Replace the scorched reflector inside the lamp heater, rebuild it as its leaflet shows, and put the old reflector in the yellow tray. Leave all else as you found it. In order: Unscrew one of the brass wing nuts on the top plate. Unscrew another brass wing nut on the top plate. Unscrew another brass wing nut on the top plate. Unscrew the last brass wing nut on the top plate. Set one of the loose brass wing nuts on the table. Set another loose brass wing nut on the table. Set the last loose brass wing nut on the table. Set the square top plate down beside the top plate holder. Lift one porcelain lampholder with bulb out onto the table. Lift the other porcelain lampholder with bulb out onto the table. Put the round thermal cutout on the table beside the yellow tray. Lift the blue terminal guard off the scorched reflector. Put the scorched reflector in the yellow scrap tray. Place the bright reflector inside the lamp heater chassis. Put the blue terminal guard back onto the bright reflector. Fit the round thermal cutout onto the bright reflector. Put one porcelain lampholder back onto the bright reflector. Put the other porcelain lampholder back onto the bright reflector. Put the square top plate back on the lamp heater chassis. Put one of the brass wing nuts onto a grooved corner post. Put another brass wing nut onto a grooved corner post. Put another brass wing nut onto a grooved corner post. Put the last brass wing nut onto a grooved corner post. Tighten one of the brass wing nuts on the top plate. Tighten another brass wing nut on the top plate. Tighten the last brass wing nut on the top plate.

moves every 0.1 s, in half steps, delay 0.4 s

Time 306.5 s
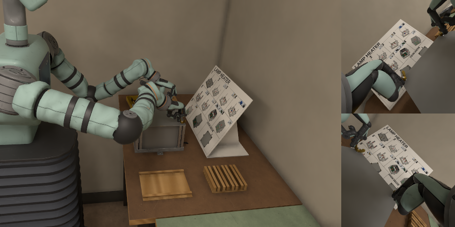C527 R519639510523596517589472536000t518537567i515538604m505536563e475599421 L512639556526596493404527501000t518463568i515464603m505463562e416642564

R519498491 L516498483i499495502
R515496482i499505502 L510498478i499495502
R509496475i499505502 L503496475i499495502
R503498475i499505502 L494496473i499495502
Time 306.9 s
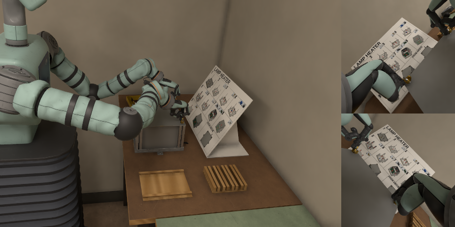C527 R522640512523596517589472537000t518536568i515535603m505536563e476598423 L515639557526596493404526501000t518463567i515465603m505463562e418640564

R494498473i499506502 L487496476i499496501
R487496475i499505501 L480496480
R483496479 L478494486i499499500
R481496485 L475496491i500504499
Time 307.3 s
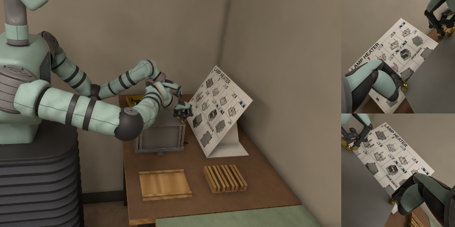C527 R525640510523596517589472537000t518537568i515539604m505536563e476598421 L517640554526596492404527501000t518463567i514459605m505463562e419640562

R477496492 L477496498i501507498
R477498498i500499500 L479494504
R478498505i500498499 L482496511
R481496513i500497499e501498512 L487496518i501508498
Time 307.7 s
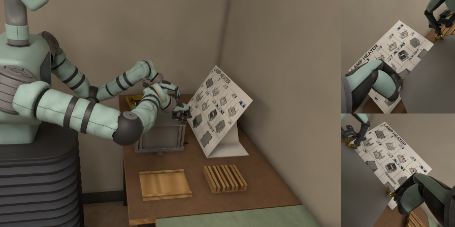C527 R523640506523596517589472536000t518537568i514545606m505536563e475599417 L513640551527596493404527501000t518463567i513452607m505463562e418642560

R487496520i501494498e502496516 L493496525i501509497
R490496526i501494498e502498521 L500498529
R496496533i501495498 L508498526
R507498527i500501501 L514498524i500501500
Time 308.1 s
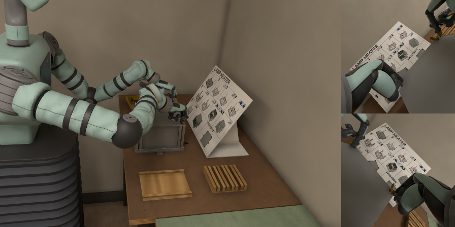C527 R520640505523596517589472536000t518537568i513546606m505536563e475599416 L510640551527596492404527501000t518463567i514454606m505463562e415643561

R513498519i499503501 L518498515
R517498510i499503501 L520500505i499497501
R521498503i500502501 L521498496
R520498496 L518498489i499495502
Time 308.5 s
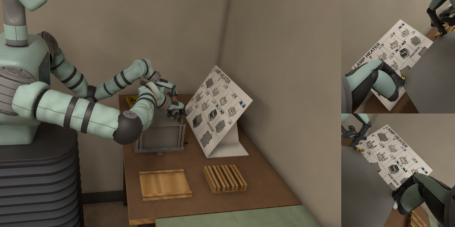C527 R519639510523596517589472536000t518537568i515538603m505536563e475599420 L511639555526596493404527501000t518463567i515464603m505463562e415642563

R518498490 L514498484i499494502
R514498484 L507498479i499494502
R508498477i499504501 L501496474i499497501
R501496474i499504501 L494494473i499497501
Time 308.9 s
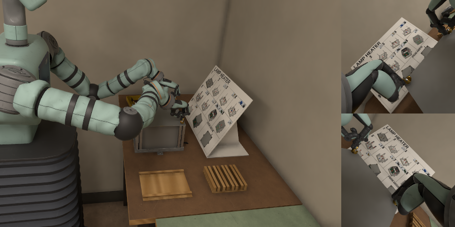C527 R523640512523596517589472537000t518537568i515536603m505536563e476598423 L515640557526596493404526501000t518464568i515465603m505463562e418640564

R494496473i499504501 L487496476i499497501
R487498475i499502501 L480496480
R480498480 L478494486i500501500
R478496486 L477496492i500502499
